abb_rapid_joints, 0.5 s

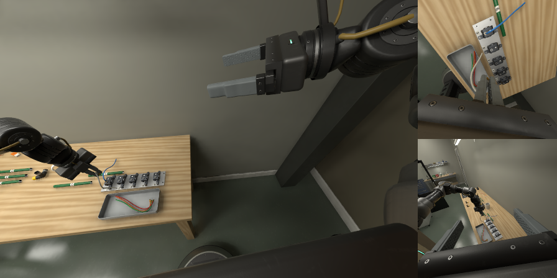R joints 105 49 -46 144 -57 0 -43, 388 -82 1526, 41 86 -29, 91 -41 7, 110. L joints 100 59 -118 97 -59 7 0, 516 424 1081, 11 -18 -98, 77 -61 19, 6. Torso joints 933. Base. Head -9 47. Camera 129 -13 1630, 68 -11 -73, -16 -99 0
T_ROB_R: MoveAbsJ [104.9,49.4,-46.4,144.0,-56.8,0.3,-42.6], vmax, fine, tool0;
T_ROB_R: g_MoveTo 110.0;
T_ROB_L: MoveAbsJ [99.7,59.3,-118.3,97.4,-58.5,6.7,-0.3], vmax, fine, tool0;
T_ROB_L: g_MoveTo 6.1;
Set_torso [933.4];
Set_base [0.0,0.0,0.0];
Set_head [-9.1,46.6];

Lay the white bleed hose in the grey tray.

T_ROB_R: MoveAbsJ [104.8,49.5,-46.4,143.9,-56.7,0.3,-42.8], vmax, fine, tool0;
T_ROB_L: MoveAbsJ [94.6,78.3,-119.2,105.2,-35.8,14.9,-76.5], vmax, fine, tool0;
T_ROB_L: g_MoveTo 0.0;
Set_base [0.2,0.0,0.0];
